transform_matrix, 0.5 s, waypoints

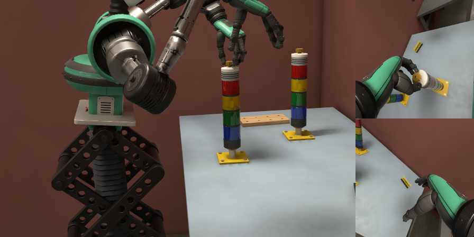R 379 -399 426, 0 0 -100, 100 0 0, 96, tips 15 -12 123, 21 106 124, 4 106 125, -13 107 122, -28 104 102. L 392 -77 337, -1 0 -100, -60 80 1, 32, tips 15 -23 125, 24 -70 126, 6 -70 125, -10 -40 66, -22 -39 59. Base. Camera 33 -1574 580, 11 96 -27, 99 -13 -6
right matrix: -0.002 1.000 0.000 0.379 1.000 0.002 0.004 -0.399 0.004 0.000 -1.000 0.426; gripper: 0.096; thumb: 0.015 -0.012 0.123; index: 0.021 0.106 0.124; middle: 0.004 0.106 0.125; ring: -0.013 0.107 0.122; little: -0.028 0.104 0.102
left matrix: -0.798 -0.603 -0.014 0.392 -0.603 0.798 -0.001 -0.077 0.011 0.008 -1.000 0.337; gripper: 0.032; thumb: 0.015 -0.023 0.125; index: 0.024 -0.070 0.126; middle: 0.006 -0.070 0.125; ring: -0.010 -0.040 0.066; little: -0.022 -0.039 0.059
base: 0.000 0.000 0.000

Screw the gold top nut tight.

right matrix: -0.002 1.000 0.000 0.379 1.000 0.002 0.005 -0.400 0.005 0.000 -1.000 0.426
left matrix: 0.175 -0.985 -0.010 0.392 -0.985 -0.175 -0.003 -0.079 0.001 0.010 -1.000 0.336; gripper: 0.031; little: -0.021 -0.039 0.060
